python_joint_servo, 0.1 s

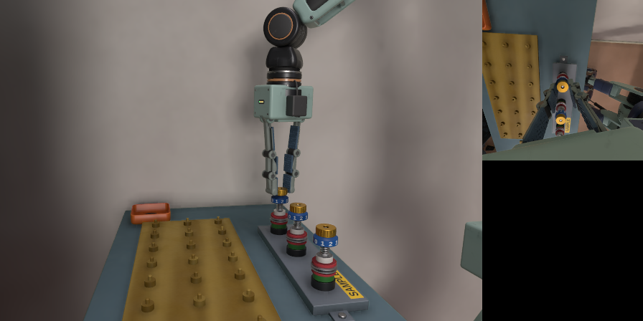R joints 57 15 20 111 -6 55 -142, 359 -274 968, 0 0 -100, -95 -31 0, 26. Torso joints 304. Base. Camera 568 377 1125, -19 -97 -17, -98 20 1
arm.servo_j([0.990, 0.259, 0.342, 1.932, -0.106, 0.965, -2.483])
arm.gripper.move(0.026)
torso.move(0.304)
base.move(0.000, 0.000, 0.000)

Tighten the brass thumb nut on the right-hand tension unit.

arm.servo_j([0.926, 0.255, 0.264, 1.933, -0.078, 0.961, -2.040])
arm.gripper.move(0.021)
